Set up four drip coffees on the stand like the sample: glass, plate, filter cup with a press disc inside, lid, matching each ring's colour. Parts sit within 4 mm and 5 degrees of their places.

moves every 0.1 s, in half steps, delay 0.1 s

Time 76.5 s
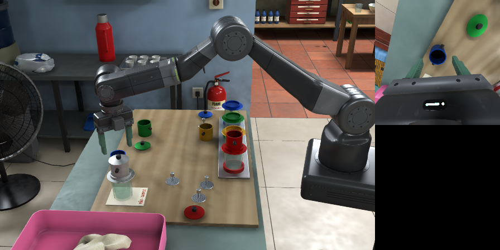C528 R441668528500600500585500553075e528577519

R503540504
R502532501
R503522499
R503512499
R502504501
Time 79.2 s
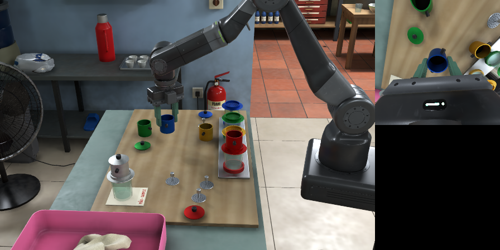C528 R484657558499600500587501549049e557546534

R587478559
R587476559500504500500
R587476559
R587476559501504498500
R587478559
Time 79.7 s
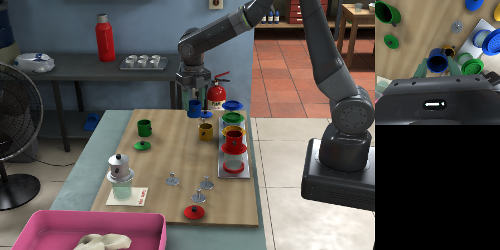C528 R507651574500600500589500546049e573538539

R587478559500502500500
R588480560500502500500
R587482559
R584490555501502498500
R578498550
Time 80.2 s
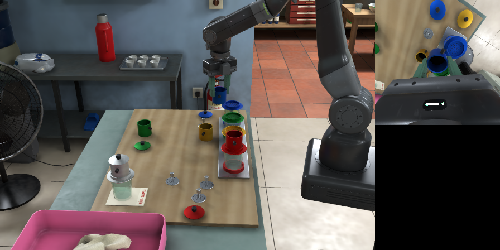C528 R529647590500600500590500544049e587533543

R556510536500502500500
R534518522
R515514510
R505506503
hold
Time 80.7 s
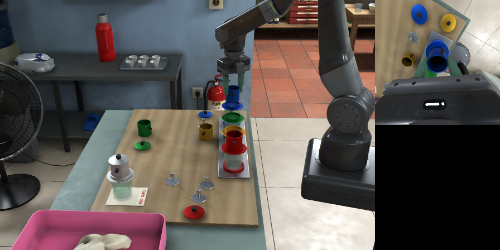C528 R538650596500600499590500544049e589532545

hold
R501498498
hold
hold
R499498497
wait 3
R502508496500502500500
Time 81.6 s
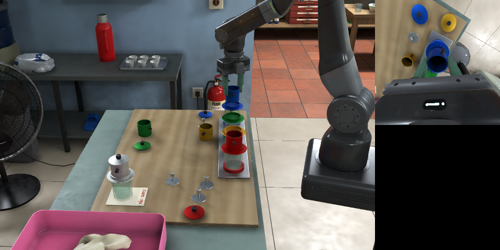C528 R538650595500600500590500544049e589532545

R502516496
R502522496
R501522498
R501516498
R503508499500500500517
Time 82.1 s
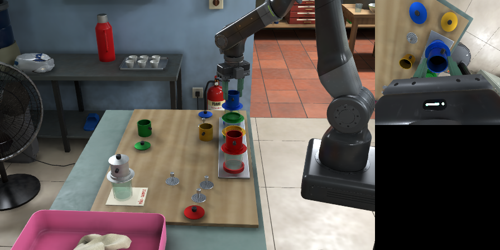C528 R538655595500600499590500543049e586534547

R503504499
hold
R501500498
hold
hold
hold
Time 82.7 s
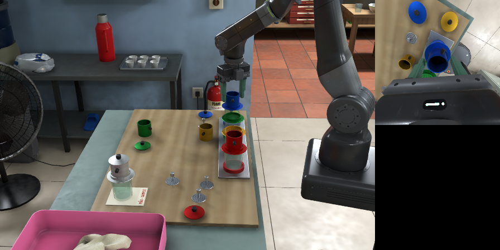C528 R538656595500600499590500543066e585534547

hold
R501472498
R498446499
R487436495502498501500
R468446492500496500508
R437466487500494500500
R411490485500492500500
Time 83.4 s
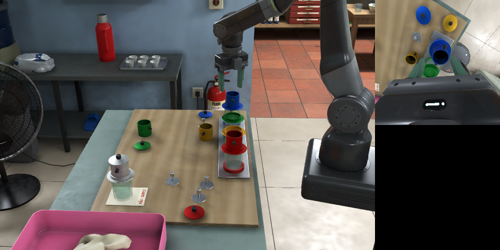C528 R533643594500600500590500545066e588532543

R398510483500490500500
R397520482500488500500
R399526481500486500500
R402530480500484500500
R404532481499482502500
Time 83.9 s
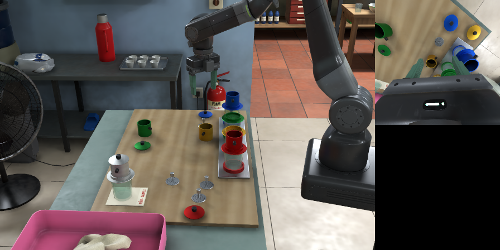C528 R503648589501600500583499555074e569541546

R403532483499482502500
R403532483499484502500
R403532483501484503500
R403532483501484503500
R406532482500486500500
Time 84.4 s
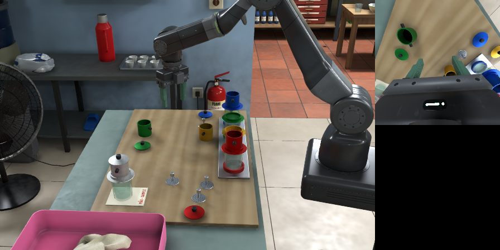C528 R479656585500600500575500567074e549555547

R409534484500488500500
R417534486501490503500
R440532489501494503500
R462526491499496502500
R482514495
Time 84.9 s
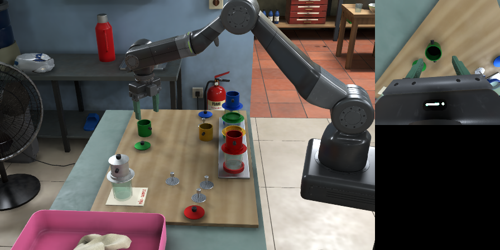C528 R458665581500600500568500573074e535570546

hold
hold
hold
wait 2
R504498502
hold
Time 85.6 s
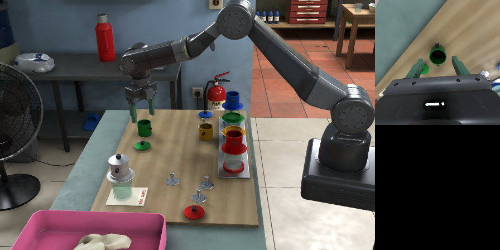C528 R457667581500600499568500573074e534570546

hold
hold
R503516499
R503534499500502500500
R500540500
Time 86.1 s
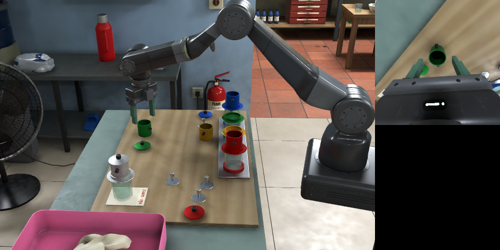C528 R457670581500600499568500573074e533572547

R500532500
R503522499
R503514499
hold
hold
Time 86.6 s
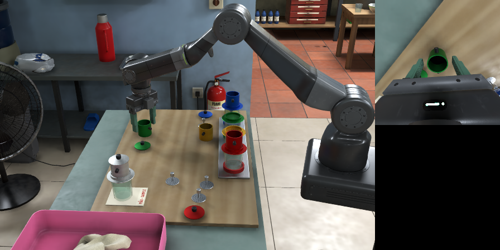C528 R457676581500600499569500573074e532574547

R503498499500500500460
R503498499500500500460
R503498499500500500460
hold
R502498501500500500460
R502498501500500500490
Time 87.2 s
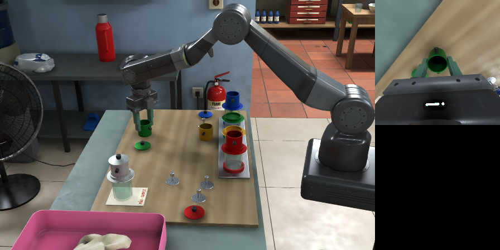C528 R457676581500600499569500573049e532574547

R502496501502500501490
R503484499502500501490
R505470498
R517458498500502500500
R536452496500506500500
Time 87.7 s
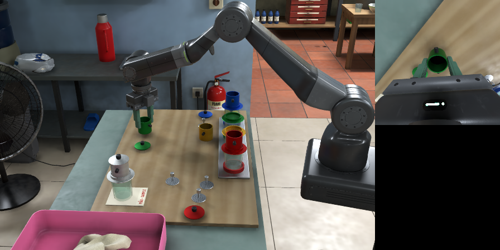C528 R458671581500600500569500572049e534571546

R561442491500512500500
R581436488500516500500
R591436487498522499500
R592440487498526499500
R594442488500528500500
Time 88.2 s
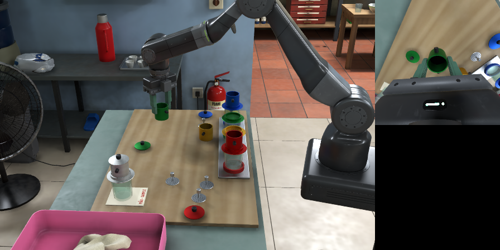C528 R478655578500600500580501560049e552552543

R595442487501532498500
R595442487501534498500
R595444487498534499500
R597444488498536499500
R597444488500536500500
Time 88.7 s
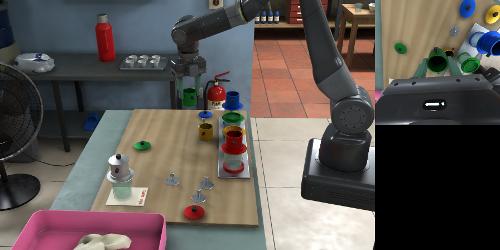C528 R503641575500600500595501532049e576536539

R598448486501534498500
R600458485499532497500
R602486486498530499500
R598514486500528500500
R575550490501524498500
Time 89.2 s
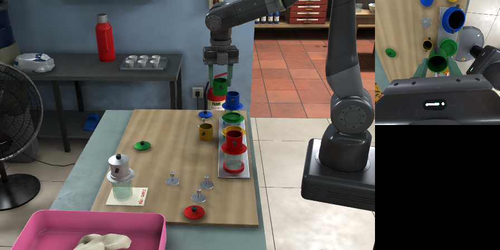C528 R530634571499600500600501504049e599528533

R547574493501518498500
R522574498500512500500
R508556497500508500500
R503530499
hold
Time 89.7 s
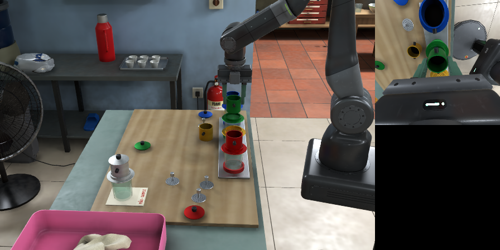C528 R536650570500600500600500493049e595529534

hold
hold
R501506498
R502516496
R501522498
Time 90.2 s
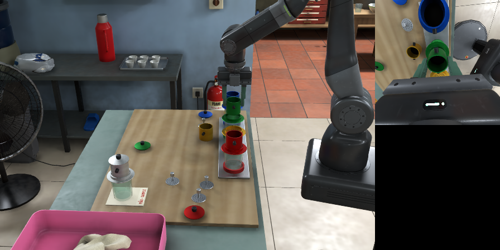C528 R536652570500600500600500493049e594530535

R501522498
R500516500
R500510500500502500517
R503504499
hold
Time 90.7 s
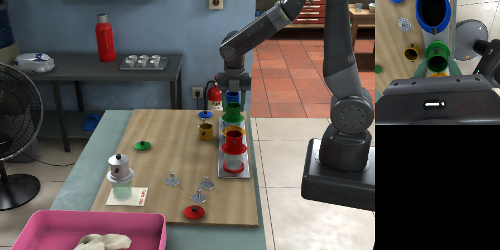C528 R536656570500600500600500492049e590531536

hold
hold
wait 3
R500472500
R500448500500498500500
R500454500499486502500
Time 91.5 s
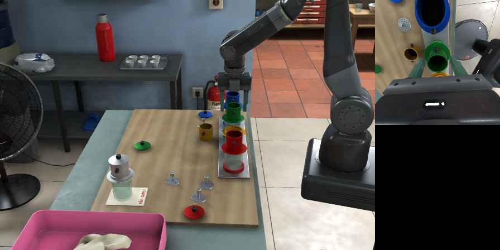C528 R536652570500600500600500492066e594530535

R498474499500472500508
R493482501500466500500
R488482501500464500500
R484484501500464500500
R478486500500462500500
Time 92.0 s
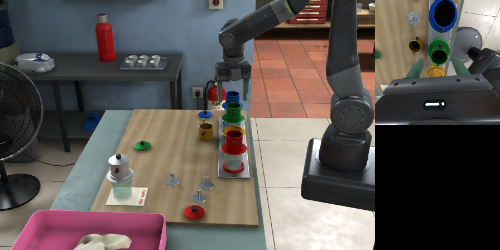C528 R534645570500600500598500519074e596529534

R472486501500462500500
R470486502500462500500
R470488502500462500500
R470490502500462500500
R470492502500462500500
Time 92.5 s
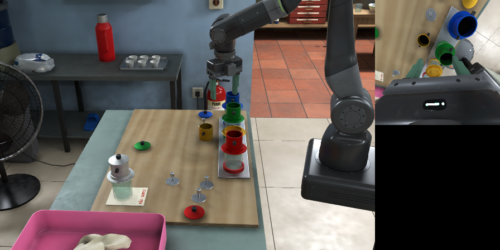C528 R526642571500600500585500552074e592530535

R470494502499462502500
R468502501499462502500
R470512500500462500500
R475518500502460501500
R479524500502460501500
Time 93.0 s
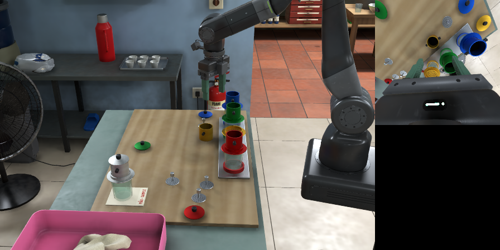C528 R518643571500600500562500579074e585532536

R484526501500462500500
R488530501500462500500
R491530500499462502500
R496532500500460500500
R496532500500460500500
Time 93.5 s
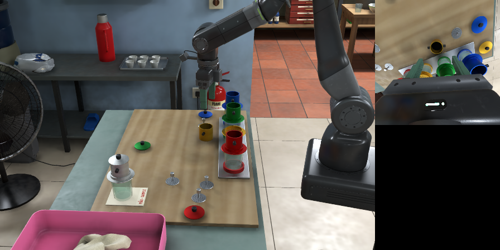C528 R514650571500600500530500596074e578535538

R496532498500462500500
R498530499499462502500
R500530500500462500500
R500528500500462500500
R500524500500462500500
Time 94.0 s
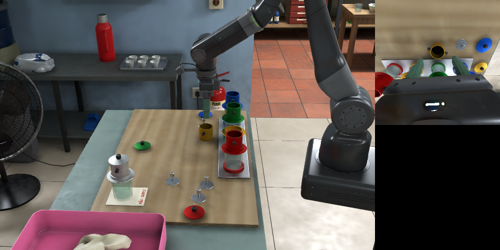C528 R513659572501600500494500600074e572538539

R502522501501464503500
R503518499502464501500
R501514498500464500500
R501514498500464500500
R502512501500466500500
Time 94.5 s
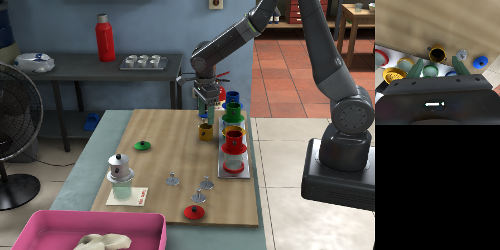C528 R512664571500600500460500592074e569540540

R503510499500468500500
R503506499500480500500
hold
hold
R503498499499500502500
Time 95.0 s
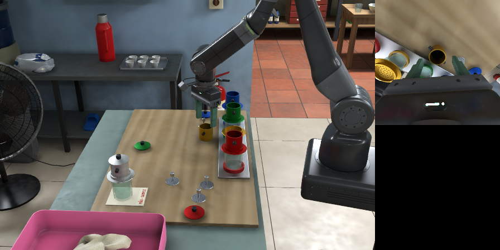C528 R512667572500600500444500583074e567540540

hold
R502498501500500500500
hold
R501502498
R501516498
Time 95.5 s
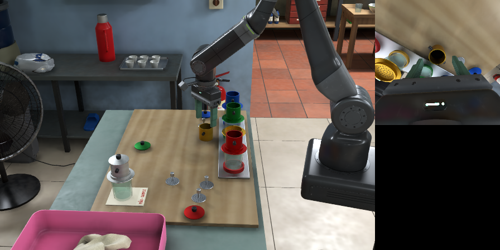C528 R512667572500600500444500583074e567541540

R501532498500498500500
R503538499
R503534499
R502522501
R502512501
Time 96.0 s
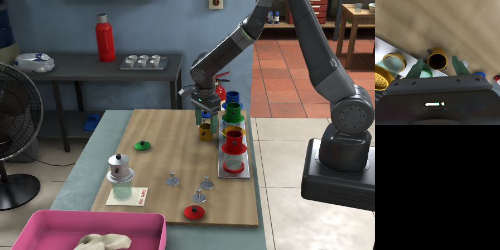C528 R512675571500600500443501582074e562544542

R501504498
hold
hold
R502500501500500500460
R502500501500500500460
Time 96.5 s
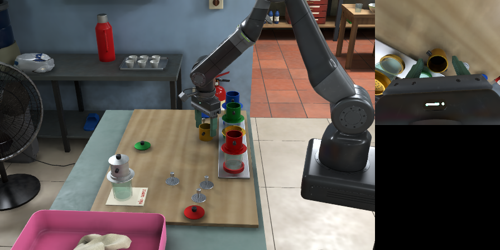C528 R512676571500600500443500582074e561544542

R502498501500500500460
R503498499500500500460
R503498499500500500490
R501498498500500500490
R501496498502500501490
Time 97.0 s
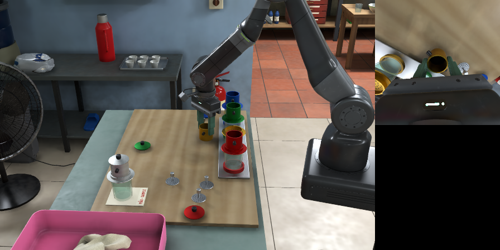C528 R512676571501600500443501582049e561544542

R502486501
R503470499
R503450499
R503432499500498500500
R504410497500494500500
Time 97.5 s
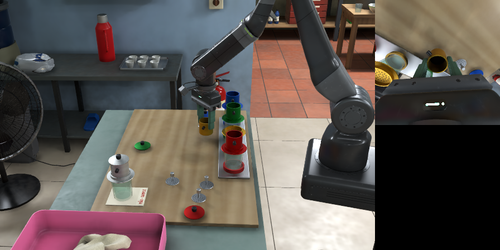C528 R512666571500600500443500582049e568540540

R505396494498492499500
R511390488498490499500
R516390483500490500500
R524394472500488500500
R535404460500488500500
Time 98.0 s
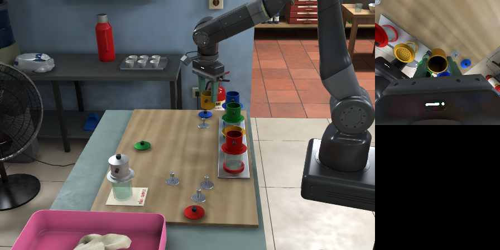C528 R516638568500600500435500576049e587531534

R549432442500488500500
R562466429500486500500
R565508423498486499500
R560542430498488499500
R543572448498492499500
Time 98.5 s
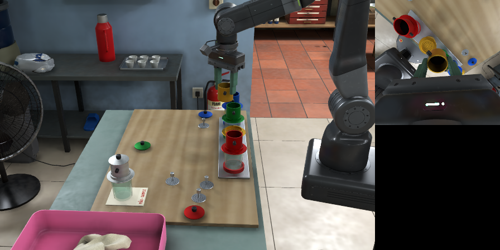C528 R530633550500600500427500568049e607527528

R528584467500492500500
R516576483500494500500
R506556492500496500500
R503530499
hold
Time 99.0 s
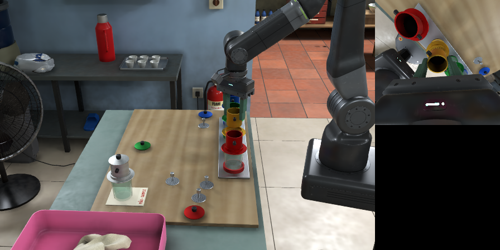C528 R534650545500600500424500565049e600528527

hold
R500498500
hold
hold
R500500500
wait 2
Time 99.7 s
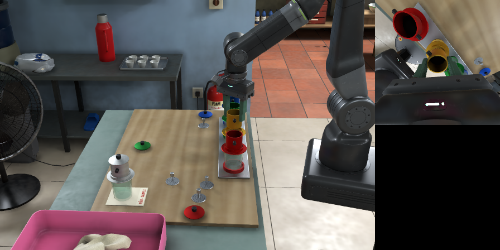C528 R534650545500600500424500565049e599528527

hold
R500506500
R500516500500498500500
R500522500
R500522500
R502518501
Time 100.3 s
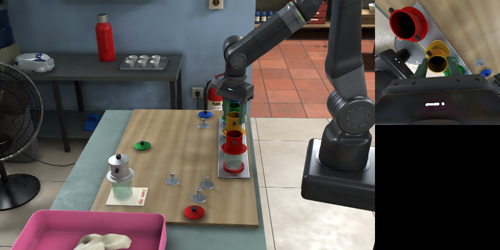C528 R534653545500600500423500564049e596529527

R502510501500500500517
hold
hold
hold
R501500498
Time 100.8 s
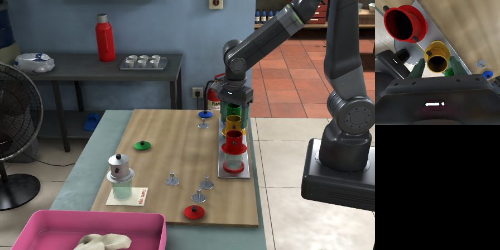C528 R534655545500600500423500564066e594529527

hold
hold
R502500501
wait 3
R500472500
R497446496499502502500
R489444478499514502500
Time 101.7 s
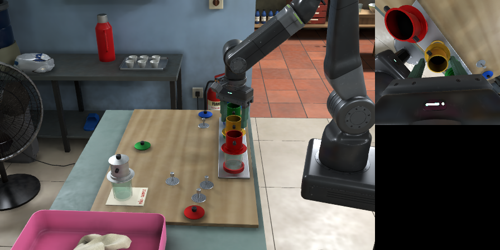C528 R534652545500600500423500564066e599528527

R479460455500526500470
R464474431501534498500
R454482415500536500500
R450490406500536500500
R449496403498538499500
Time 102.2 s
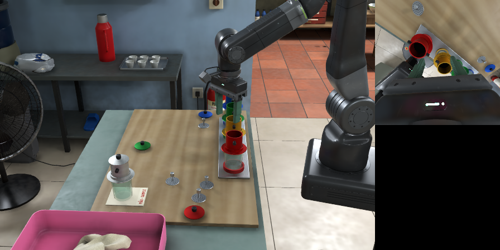C528 R525643529500600501443499582060e597529523

R450510406497540501500
R452526411499540502500
R459552422499538502500
R466572435497538501500
R478586457497538501500
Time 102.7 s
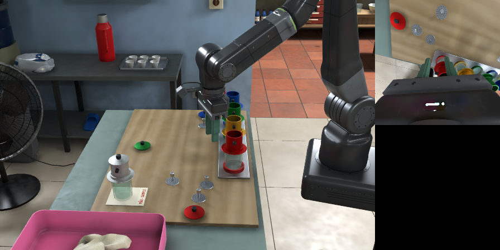C528 R513651506500600501475499597036e582534513

R488590476500538500500
R496576491500536500500
R499556497499530502500
R502528501499518502500
hold
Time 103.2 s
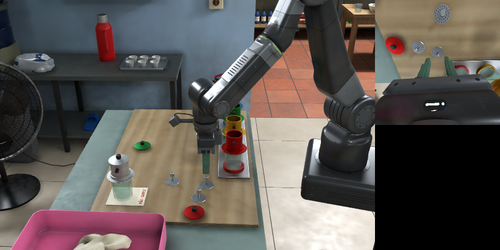C528 R510670501500600500506500600036e569541507

hold
hold
R502500501
R502506501
R504518502
R504526502
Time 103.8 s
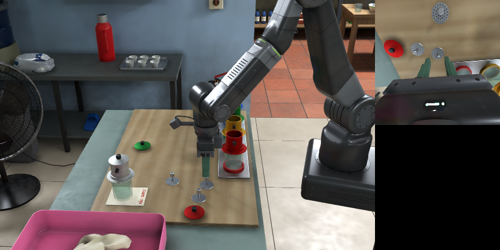C528 R510671501500600500507500600036e568541506

R501526503
R501520503
R502514501
hold
R502500501
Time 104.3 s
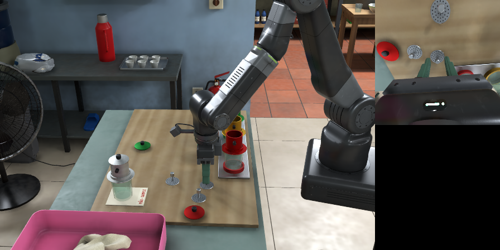C528 R510677501500600500507500600036e564544505

R504498502500502500464
hold
hold
hold
hold
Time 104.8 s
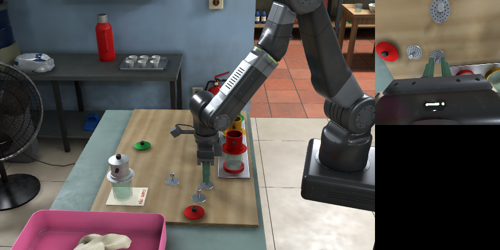C528 R510677501500600500508500600011e565544505

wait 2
R502486501
R502470501
R502450501
R503436504
R506416505
